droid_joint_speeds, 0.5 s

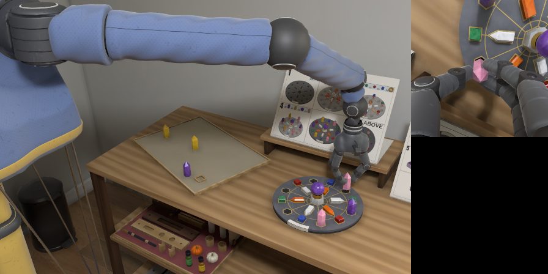R joints 84 51 -119 60 -59 13 -24, 822 -674 78, -2 0 -100, -62 79 1, 13, tips 0 -20 176, 15 14 177, -15 17 178. Torso joints 903. Base. Camera -411 -1238 981, 62 62 -48, 68 -73 -7

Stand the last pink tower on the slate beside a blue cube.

[-0.01, 0.00, 0.00, -0.01, 0.02, 0.00, 0.00, 1.00, 0.000, 0.000, 0.000, 0.000, 0.000, 0.000, 0.000, 0.000, 0.000, 0.000, 0.000, 0.000, 0.000]
